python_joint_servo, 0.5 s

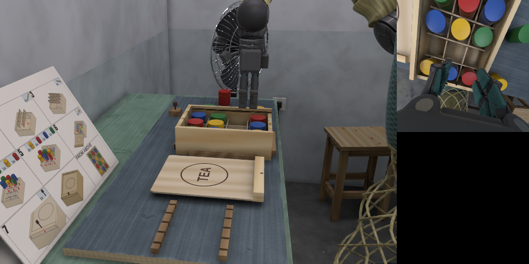R joints 145 34 31 130 -63 -51 82, 553 -172 145, 0 -1 -100, -31 -95 0, 57. Torso joints 597. Base. Camera 857 827 469, -14 -91 -38, -99 16 -1
arm.servo_j([2.525, 0.593, 0.548, 2.274, -1.107, -0.890, 1.426])
arm.gripper.move(0.057)
torso.move(0.597)
base.move(0.000, 0.000, 0.000)

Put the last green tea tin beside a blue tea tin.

arm.servo_j([2.550, 0.758, 0.440, 2.146, -1.130, -0.997, 1.184])
torso.move(0.596)
